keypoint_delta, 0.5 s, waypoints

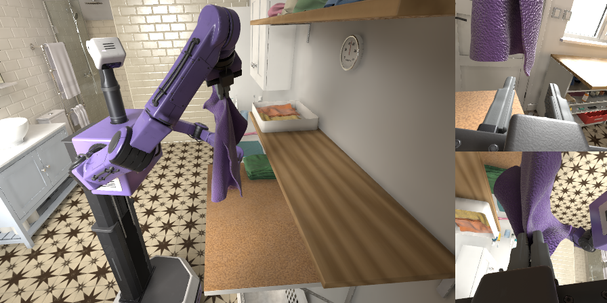R -20 168 674, 0 80 60, -93 22 -30, 7. L -41 560 802, -29 1 -96, -96 -1 29, 40. Base. Camera 1647, -2 47 88, 100 3 0

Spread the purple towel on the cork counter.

R500500500496502499504500502 L502506453485488510483488502 B500500500
